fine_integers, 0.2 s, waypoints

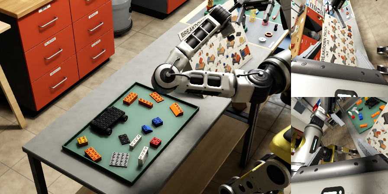R 325 -66 1171, -39 79 -48, 89 20 -40, 110. L 355 64 1180, 47 -66 -59, -78 1 -63, 110. Base. Camera -611 1185 1989, 62 -48 -62, -61 -79 -1
32473,-6600,117093,-14915,-14679,-3916,11000,35454,6361,117993,16823,-22121,14061,11000,0,0,0

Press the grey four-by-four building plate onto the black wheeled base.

32473,-6607,117084,-14916,-14676,-3908,11000,35855,8863,118113,18391,-21422,13894,11000,28,-3,0
